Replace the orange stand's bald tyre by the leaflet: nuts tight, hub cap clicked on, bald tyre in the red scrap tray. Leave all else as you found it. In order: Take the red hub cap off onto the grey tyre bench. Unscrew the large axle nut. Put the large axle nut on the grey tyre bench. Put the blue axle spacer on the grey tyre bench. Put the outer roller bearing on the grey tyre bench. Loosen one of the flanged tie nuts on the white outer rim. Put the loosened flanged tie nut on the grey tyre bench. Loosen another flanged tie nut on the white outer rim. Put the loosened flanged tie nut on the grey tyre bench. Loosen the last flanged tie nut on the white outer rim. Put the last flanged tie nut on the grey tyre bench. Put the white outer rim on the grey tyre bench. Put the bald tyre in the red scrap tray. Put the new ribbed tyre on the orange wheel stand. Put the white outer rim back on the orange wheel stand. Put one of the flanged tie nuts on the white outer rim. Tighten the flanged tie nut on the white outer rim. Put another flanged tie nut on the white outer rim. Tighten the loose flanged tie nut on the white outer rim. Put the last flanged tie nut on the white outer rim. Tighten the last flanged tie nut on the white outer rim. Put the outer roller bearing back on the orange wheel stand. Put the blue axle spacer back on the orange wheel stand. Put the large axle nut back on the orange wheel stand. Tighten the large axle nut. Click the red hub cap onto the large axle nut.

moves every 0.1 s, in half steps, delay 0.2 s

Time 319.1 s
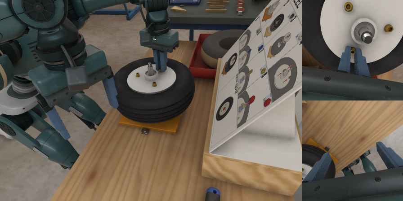C540 R462571323500600500426500433097e390530306 L499594400500600500425501566010e483551473

L500500500500616500500
L500500500500616500500
L500500500500616500500
L500500500500610500500
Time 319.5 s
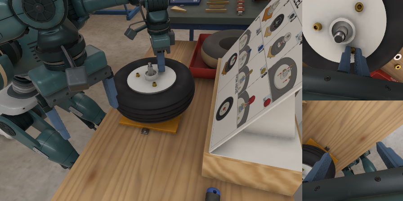C540 R462571323500600500426500433097e390530306 L499594400500600500509500600010e483552473

L500500500500572500500
hold
L500500500500506500500
hold
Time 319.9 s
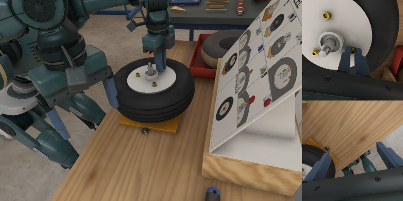C540 R462571323500600500426500433097e390530306 L499594400500600500557500582010e483553472

hold
L500500500500500500510
L500500500500500500507
hold
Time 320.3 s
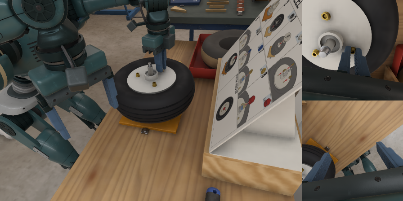C540 R462571323500600500426500433097e390530306 L499594400500600500558500582012e483553472

hold
L500496500
L500478500500492500500
L501456503500484500500
L504444522500474500500
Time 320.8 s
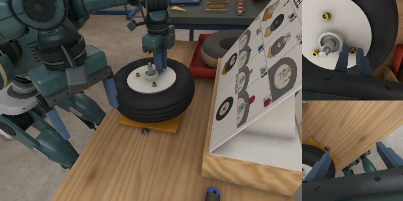C540 R462571323500600500426500433097e390530306 L499593400500600500556500583017e483552472

L507450547500466500500e497460544
L511478574500460500500e499466570
L513510586500460500536e500490586
L515526592500460500500
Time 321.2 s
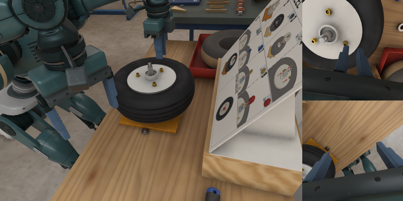C540 R462571323500600500426501433097e390530306 L500584409500600500536500593017e482545480

L515528592500460500500
L515528592500460500500
L515528592502460501500
L513528591502460501500
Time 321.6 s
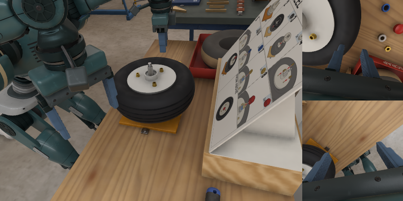C540 R462571323500600500426501433097e390530306 L503588426501600499511501599039e482547495

L514532589500460500500
L513544582500460500500
L510558571499460502500
L508574549502460501500
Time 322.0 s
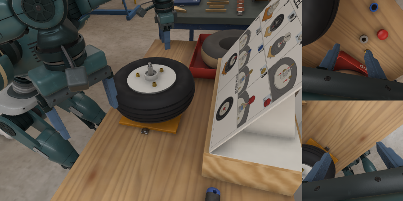C540 R462571323500600500426501433097e390530306 L505595445501600500482501598053e478551512

L506584532502460501500
L503582515500468500500e494526515
Re500498500 L500570504500476500500e497518505
L500540500500486500500
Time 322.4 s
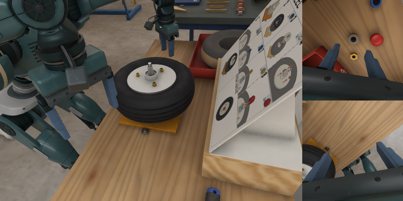C540 R462571323500600500426500433097e390529306 L507613455500600500452500588053e474559522

L500516500
hold
hold
L500524500500500500495
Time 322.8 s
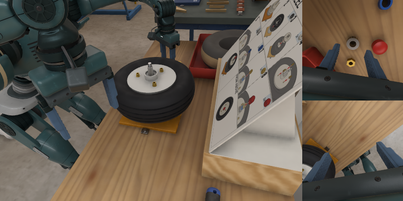C540 R462571323500600500426500433097e390530306 L507618455500600500447500585053e474561522

L500546500
L500552500
L500542500
L500524500
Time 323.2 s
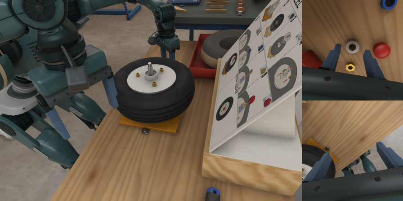C540 R462571323500600500426500433097e390530306 L507625455500600500447500585048e474564522

L500510500
hold
L500500500500500500460
L500500500500500500460
L500500500500500500460
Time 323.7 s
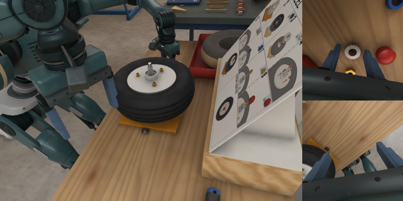C540 R462571323500600500426500433097e390530306 L507629455500600500447500585048e474565522

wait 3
L500498500500500500460
L500498500500500500465
hold
L500500500
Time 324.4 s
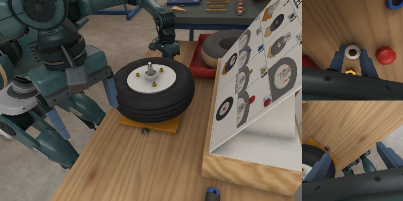C540 R462571323500600500426500433097e390530306 L507629455500600500447500585031e474565522

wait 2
L500464500500494500500
L500426500500488500500
L499396497500480500500
L497390494500474500500
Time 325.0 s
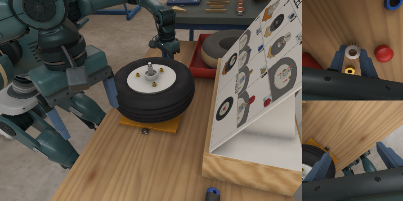C540 R462571323500600500426500433097e390530306 L507624455500600500445500583030e474564522

L494390477500470500500
L488400458502470501500e515454463
L482416432502472501500e522452441
L476434413500472500500
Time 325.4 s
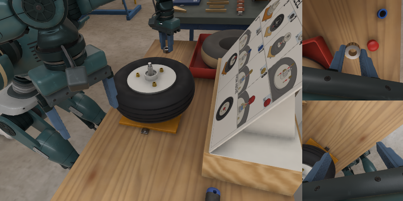C540 R462571323500600500426500433097e390530306 L506601452500600500430501571030e474556521

L473448402500470500500
L473456397500470500500
L472458395500472500500
L472458395498472499500
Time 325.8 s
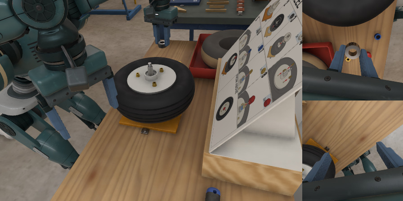C540 R462571323500600500426500433097e390530306 L501588433500600500416500555030e479548506

L471458396498470499500
L472458399500470500500
L473462402500472500500
L475470405498474499500
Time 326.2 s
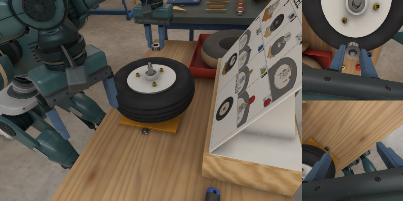C540 R462571323500600500426500433097e390530306 L495579411500600500407500536030e481541486

L479502428498478499500
L488532455500482500500e494504465
L495544479500488500500
L498534495500494500500
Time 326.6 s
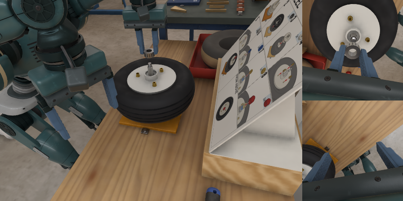C540 R462571323500600500426500433097e390530306 L490578393500600500402500518030e478538466

L500520500
hold
hold
hold
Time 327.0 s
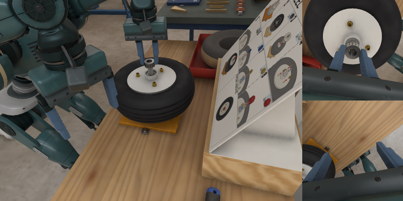C540 R462571323500600500426500433097e390530306 L490582393500600500401500515030e479539466

L499504502
L499510502
hold
hold
L500500500
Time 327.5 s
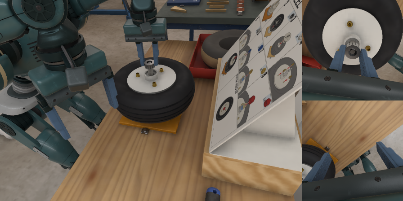C540 R462571323500600500426500433097e390530306 L490584393500600500401500515030e479540466

hold
L500502500
L500514500
L500528500
L502534501
L500528500
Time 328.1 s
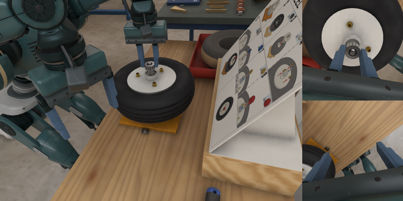C540 R462571323500600500426500433097e390530306 L490586393500600500401500515030e479540466

L500516500
L500506500
hold
hold
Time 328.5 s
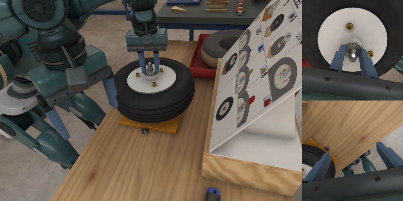C540 R462571323500600500426500433097e390530306 L490591393500600500401500515030e480543467

L500500500498500499518
hold
hold
hold
hold
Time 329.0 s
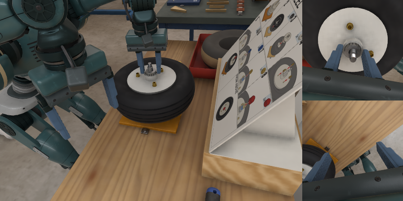C540 R462571323500600500426500433097e390530306 L490591393501600499401501515045e480543467

hold
L500490500500498500500
L500472500500494500500
L500452500500490500500
L500442500502486501500
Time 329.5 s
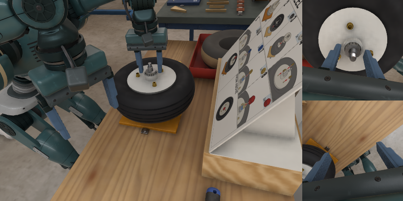C540 R462571323500600500426500433097e390530306 L490589393501600499401501514048e480543467

L497442514500482500500
L493452544500476500500
L488476573500472500500
L484510591500472500500
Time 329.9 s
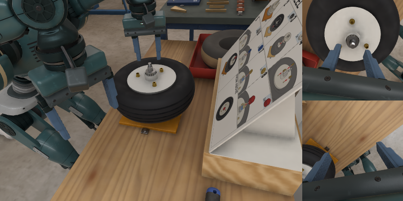C540 R462571323500600500426501433097e390530306 L490577396501600499400501500048e478536470

L483536597501472503500
L482546602501470503500
L482546602502470501500
L481544601500472500500
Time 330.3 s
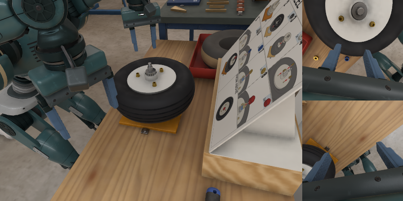C540 R462571323500600500426501433097e390530306 L486582416500600499402500479048e480539490

L482544599500472500500e479518600
L484546598502472501500
L484556589502472501500
L486572578501470503500
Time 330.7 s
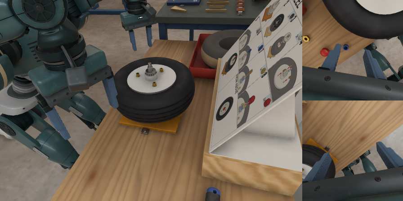C540 R462571323500600500426501433097e390530306 L483590434501600499408501462048e478542507

L490584558500472500500
L495590536502474501500
L498588517502476501500
L499576506500482500500
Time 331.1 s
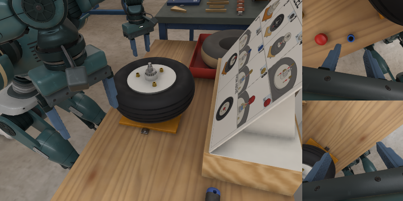C540 R462571323500600500426501433097e390530306 L480608450501600500419500442048e471552524

L499552502500488500500
L500524500
L501506498
hold
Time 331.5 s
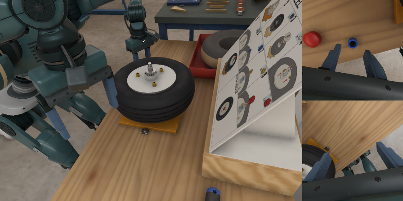C540 R462571323500600500426500433097e390530306 L480619451500600500425500434048e472557525

hold
L500522500500500500496
L500544500e503512499
L500552500e504512497
L500544500
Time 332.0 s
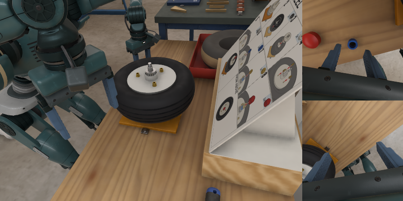C540 R462571323500600500426500433097e390530306 L480621450501600500425501434048e472558525

L500526500
hold
hold
L500500500498500499460
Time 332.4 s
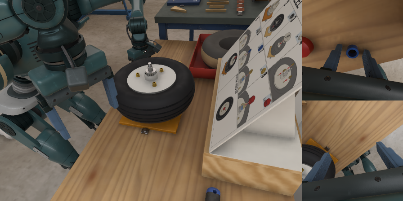C540 R462571323500600500426500433097e390530306 L480630450500600500425500434044e473560524

L500500500498500499460
L500500500500500500462
hold
hold
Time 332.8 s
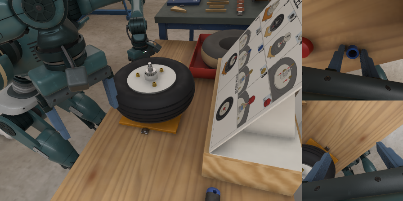C540 R462571323500600500426500433097e390530306 L480630450501600500425500434029e472561524

hold
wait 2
L500466500500496500500
L500430500500492500500
L500404500500486500500
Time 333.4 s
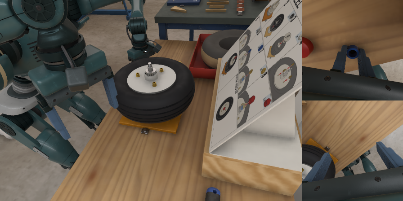C540 R462571323500600500426500433097e390530306 L480630450500600500425500434023e472561524

L499396497500482500500
L503394486500480500500
L504398471502480501500e510448469
L510410447502480501500
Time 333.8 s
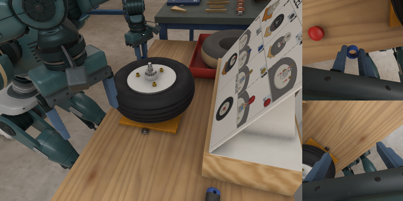C540 R462571323500600500426500433097e390530306 L480609450501600499433500426023e471554525

L514424426502478501500
L516442411500478500500
L516452402500480500500
L517456400498480499500
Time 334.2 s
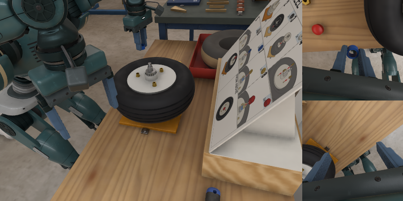C540 R462571323500600500426500433097e390530306 L482591438500600500445500417023e475544515

L517458400498480499500
L518458401498480499500
L519458399500480500500
L518460401500480500500
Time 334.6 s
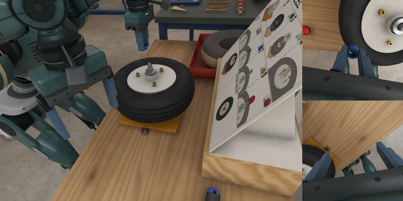C540 R462571323500600500426500433097e390530306 L486582417500600500458500409023e479537494

L516468406499480497500
L512498427499482497500
L510530451498484499500
L508548477498490499500e502514483
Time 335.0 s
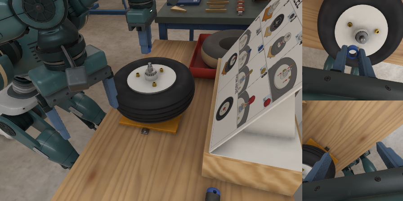C540 R462571323500600500426500433097e390530306 L489575396500600500472500404023e477533468

L504546493500494500500
L500528500
hold
hold
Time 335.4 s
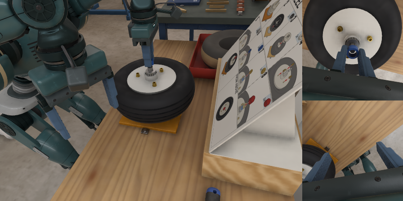C540 R462571323500600500426500433097e390530306 L490583393500600500478500403023e477535466

hold
L500504500
L500510500
hold
L500504500
